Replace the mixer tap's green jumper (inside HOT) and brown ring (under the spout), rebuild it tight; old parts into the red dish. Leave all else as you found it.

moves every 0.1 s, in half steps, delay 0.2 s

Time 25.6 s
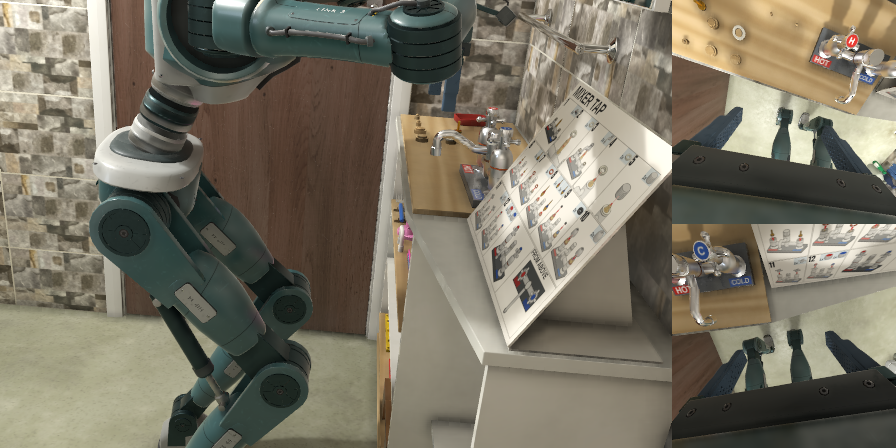C522 R549556536500600500505500400110e531523468 L551545620500600500504500400110e512522677

hold
B500502496
B500507485
B499514470
B499521456
B499527445
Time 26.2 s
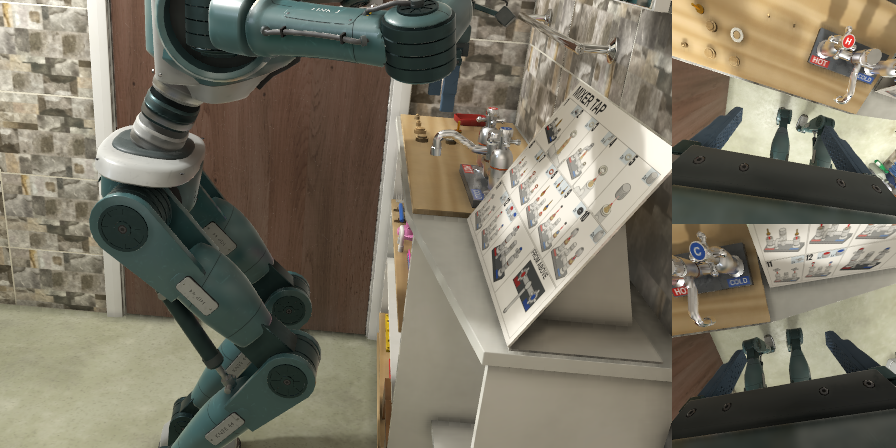C522 R548556535500600500502500400110e529523467 L552545619500600500501500400110e514522676

B499531436
B499534431
B500535429
B500533431
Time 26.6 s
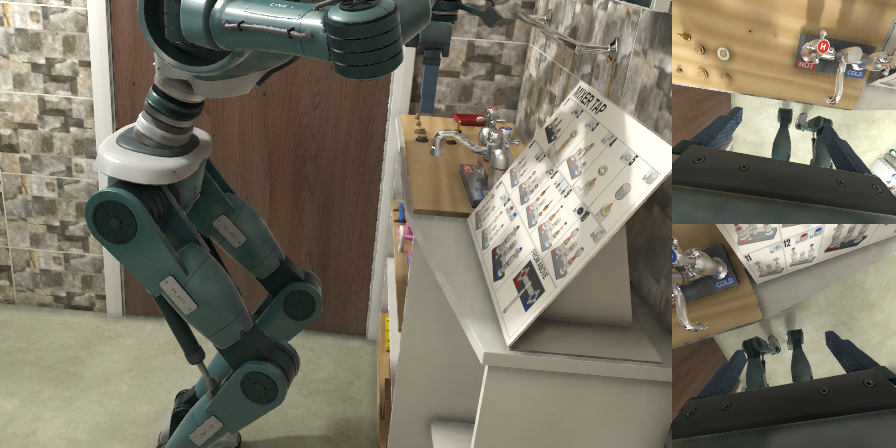C522 R541556531500600500485500401110e512523467 L560545613500600500484500401110e530522676

B500530436
B499526445
B499521456
B499515469
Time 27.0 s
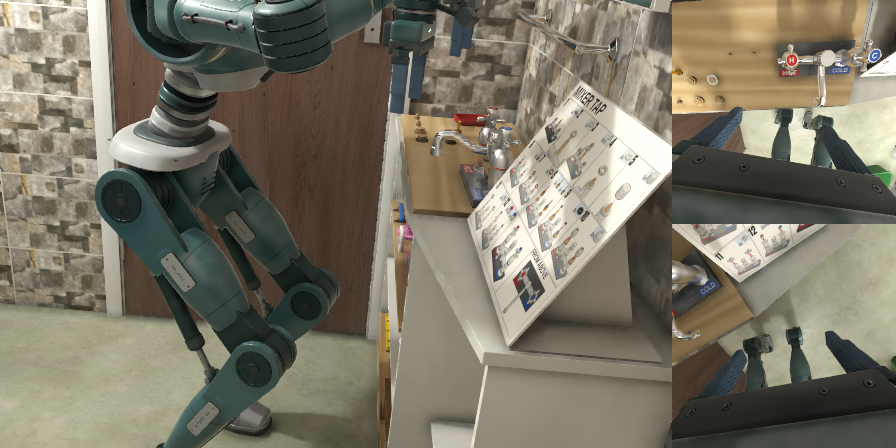C522 R532556527500600500465500406110e491523470 L567545603500600500465500406110e551522671

B500508484
hold
hold
hold
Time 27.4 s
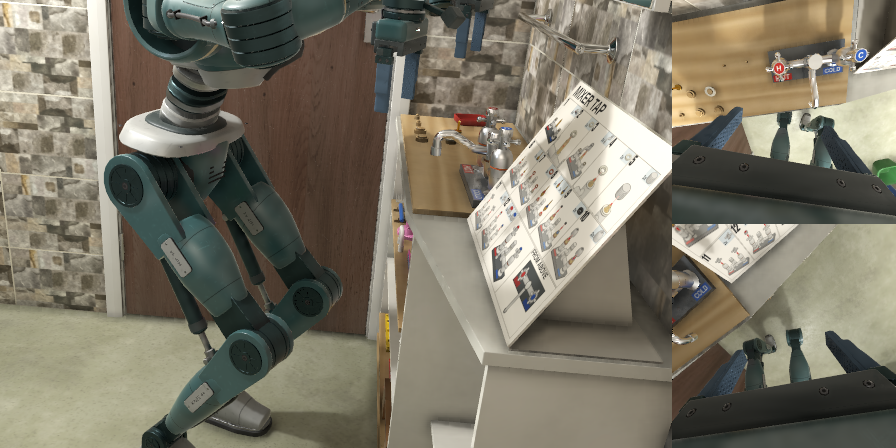C522 R529556526500600500458500409110e481523473 L569545600500600500458500409110e561522667

hold
L503502500500500500460
L516506500500504500460e498492504
L530512498500510500460e496486508
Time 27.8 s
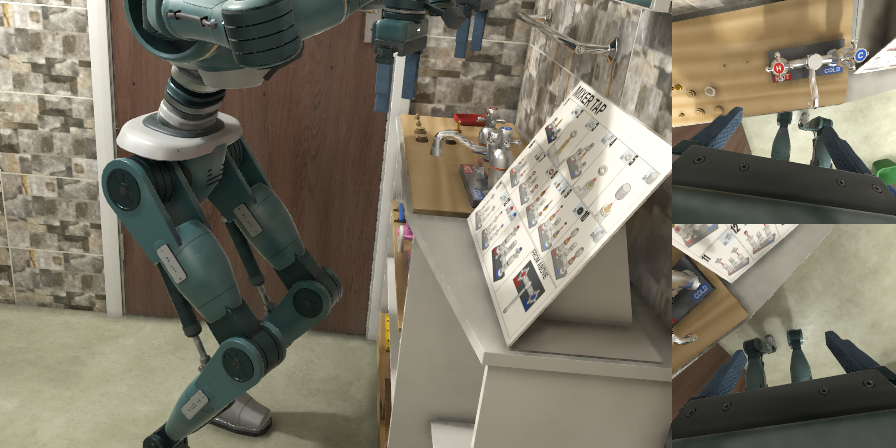C522 R529556526500600500458500409110e481523473 L569545599500600500458500409105e561522667

L538516499500512500460e496484508
L538520499500512500460e498486501
L537524497499510498460e498486501
L536528499499510498467e498490501
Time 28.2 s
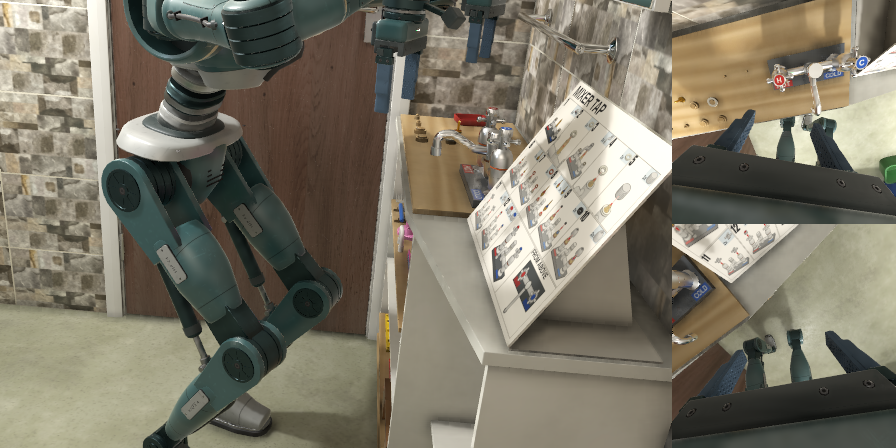C522 R529556526500600500458500409110e481523473 L576548599499600500452500412073e560520668

L531530500500512500500e500498500
L528534500500512500500
L521538498500512500500
L514540498499510498500
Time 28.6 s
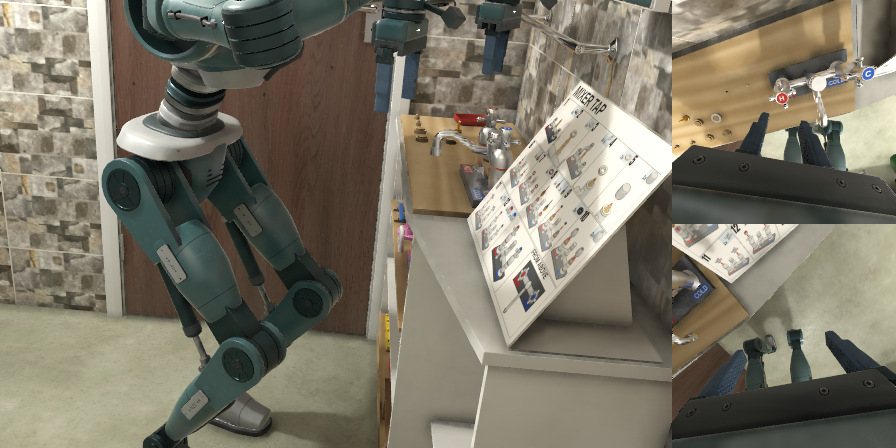C522 R529556526500600500458500409110e481523473 L584555599499600500444500417036e560519668

L508540501500508497500
L504536502
L500522500500502500500
L500508500
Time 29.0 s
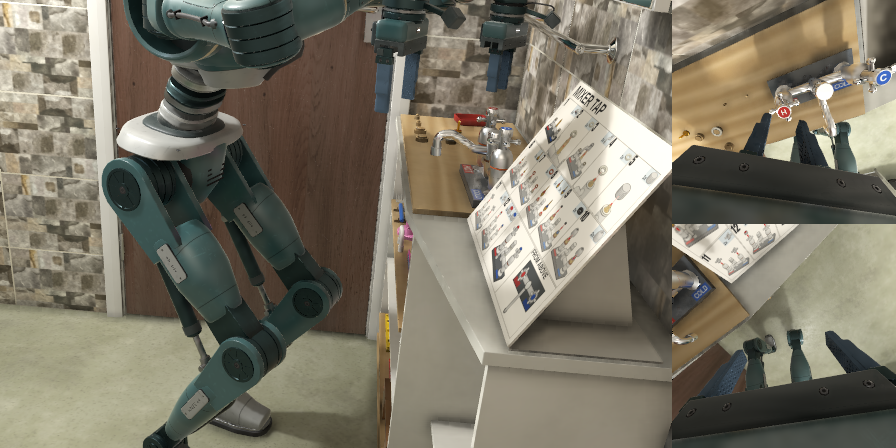C522 R529556526500600500458500409110e481523473 L586563599500600500439500421036e560523668

hold
hold
L499518498
L499538498
L500546500
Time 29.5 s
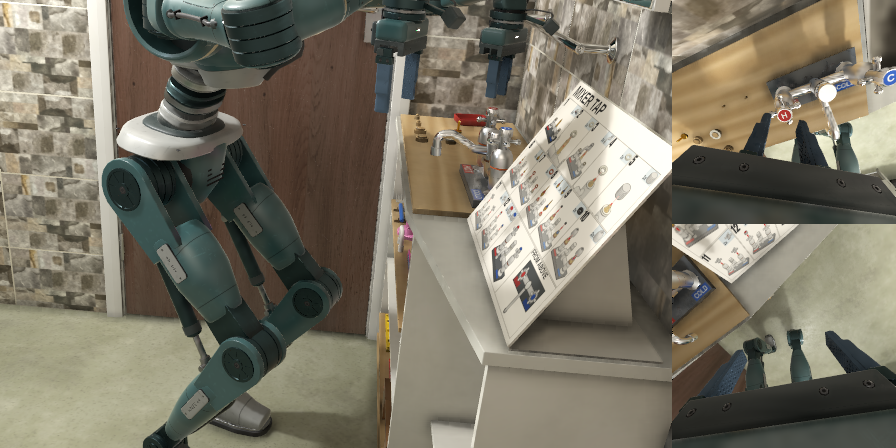C522 R529556526500600500458500409110e481523473 L586564599500600500439500421036e560523669

L500538500
L498522501
hold
hold
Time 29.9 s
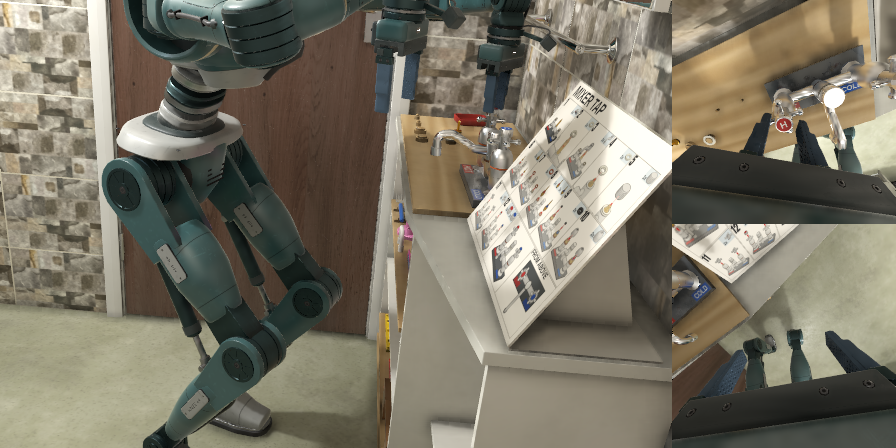C522 R529556526500600500458500409110e481523473 L586573599500600500439500421036e560527669

L500500500500502500478
hold
hold
hold
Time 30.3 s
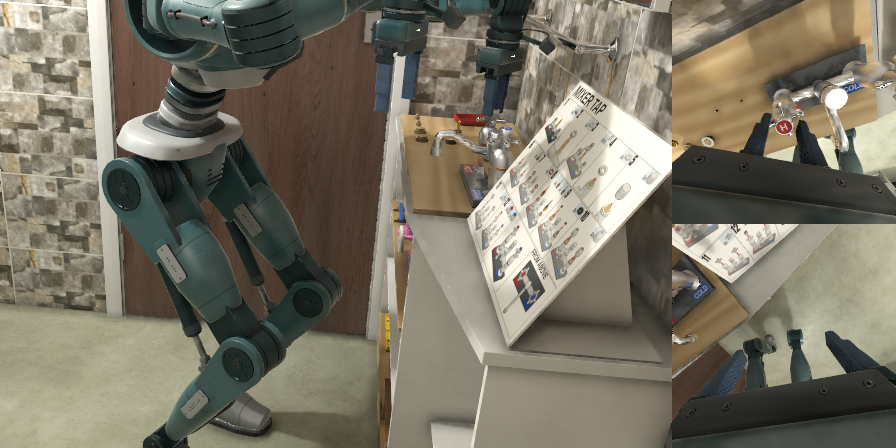C522 R529556526500600500458500409110e481523473 L585573599500600500439500421036e560527669

hold
hold
L500500500500452500500
L500500500500406500500e502496496
L500500500500388500500
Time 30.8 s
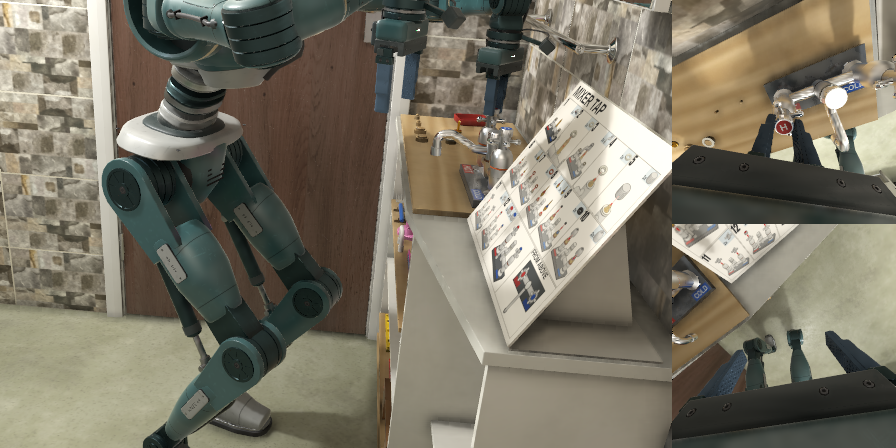C522 R529556526500600500458500409110e481523473 L585573599500600500438500421025e560527669

L500500500500388500500
L500500500500388500500
L500500500500386500500e500498500
L500500500500388500500
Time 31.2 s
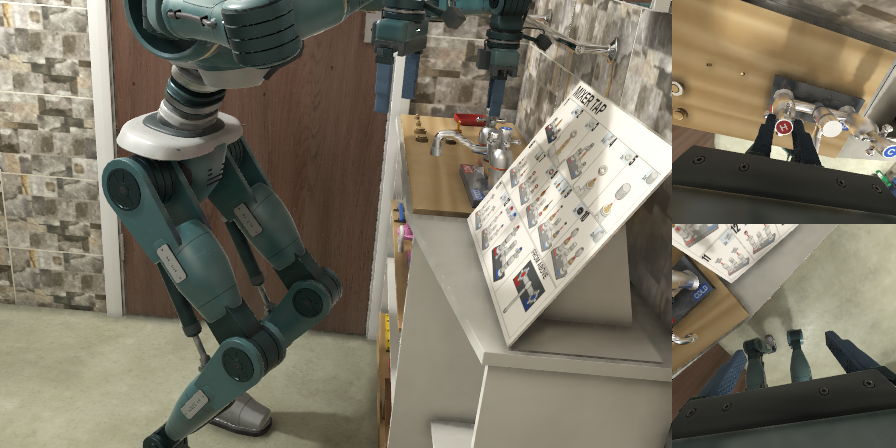C522 R529556526500600500458500409110e481523473 L585573599500600500508500400025e560527669

L500500500498388501500
L500500500498388501500e500498503
L500500500500394500500
L500500500500432500500
